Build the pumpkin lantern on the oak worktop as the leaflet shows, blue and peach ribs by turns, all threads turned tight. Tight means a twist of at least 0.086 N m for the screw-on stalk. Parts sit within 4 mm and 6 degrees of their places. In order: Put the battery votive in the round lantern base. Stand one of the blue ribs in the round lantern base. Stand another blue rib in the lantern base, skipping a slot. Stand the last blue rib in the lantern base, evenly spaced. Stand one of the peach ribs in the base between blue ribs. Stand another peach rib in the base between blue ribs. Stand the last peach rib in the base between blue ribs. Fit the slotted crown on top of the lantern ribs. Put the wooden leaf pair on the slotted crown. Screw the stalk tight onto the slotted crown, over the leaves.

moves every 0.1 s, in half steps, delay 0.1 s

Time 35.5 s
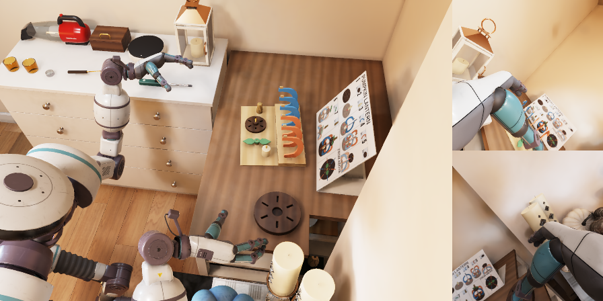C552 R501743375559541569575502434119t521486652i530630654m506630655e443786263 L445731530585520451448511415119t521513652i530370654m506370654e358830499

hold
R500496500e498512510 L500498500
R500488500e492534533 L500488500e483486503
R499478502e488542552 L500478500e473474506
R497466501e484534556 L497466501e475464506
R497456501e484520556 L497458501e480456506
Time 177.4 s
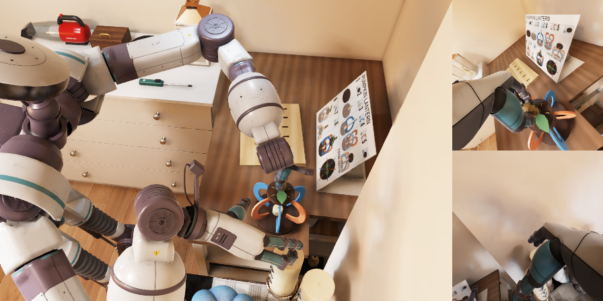C552 R514679346555566551567502426119t521486652i530630654m506630655e432731272 L534756425496599487473486405015t521463653i534422655m509433654e484675507

L503500499500540500500i499506499m500503499
L503500499500568500500t501493498e484480537
L503500499498588499500t501492498i499507498
L501500498498600499500t501491498i499508498e470484568
L501502498497604501500t501490498m500502500
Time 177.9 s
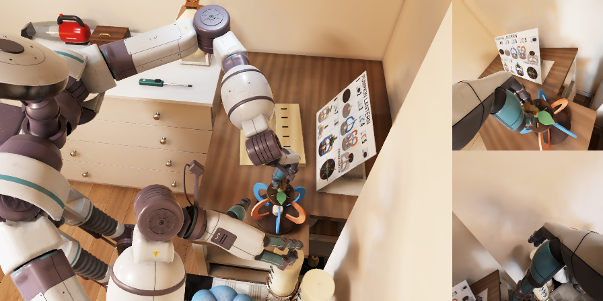C552 R514679346555566552567502426119t521486652i530630654m506630655e432731272 L535755424489599492427486433013t522462653i533422655m509435653e481672514

L502502496497606501500e465494570
L502502496497604501500
L498502495497598501500e466498557
L497504497497592501500e472490544
L497504497496584500500e477482531
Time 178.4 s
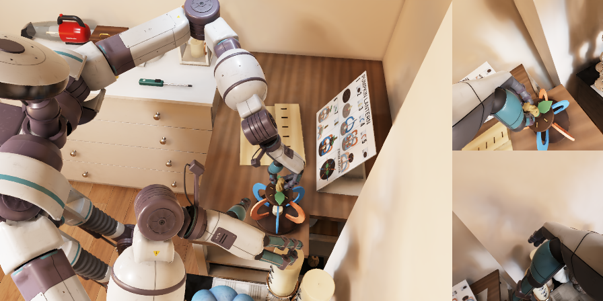C552 R514679346555566551567502426119t521486652i530630654m506630655e432731272 L535755424486599505403485519013t522461653i534421655m509436654e473670530

L497506497497578501500e487468514
L496504498497574501500e491466505
L496506498497570503500
L496506498498568504500
L496508500499568502500i499509497m500499500
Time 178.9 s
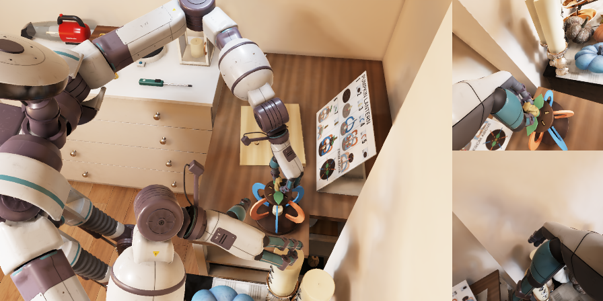C552 R514679346555566551567502426119t521486652i530630654m506630655e432731272 L535755424492599512438486577012t522461653i534422655m509436653e470664534

L496506500499570502500e508540497
L496506500498572504500
L496506498500574504500
L496506500501580503500e523544469
L496506500501588503500
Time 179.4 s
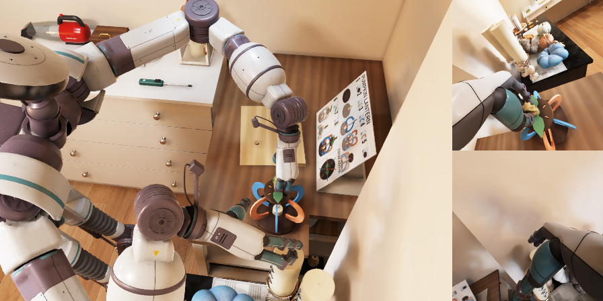C552 R514679346555566551567502426119t521486652i530630654m506630655e432731272 L534755424501599515498485599012t521461653i534422655m509435653e472675532

L495506502501596503500e533532445
L495506502501602503500
L497508503503606503500e535516426
L497508503503606503500e535506421
L496506505504606502500e532500424
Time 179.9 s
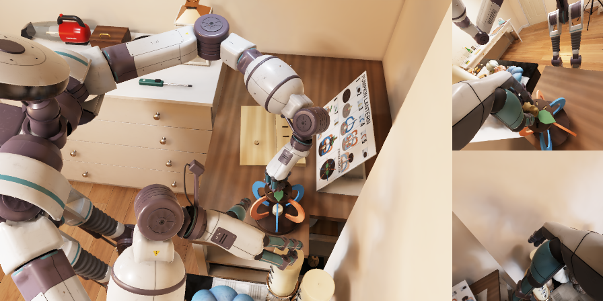C552 R514679346555566551567502426119t521486652i530630654m506630655e432731272 L534755424513599508577485562012t521461653i534422655m509435653e480682519

L496506505504606502500
L498506505504602502500e521494437
L498506504504596502500
L501504503504578502500t503490498i498509498m500498502e511486461
L499504502504554502500t503491498i498508498m500499501
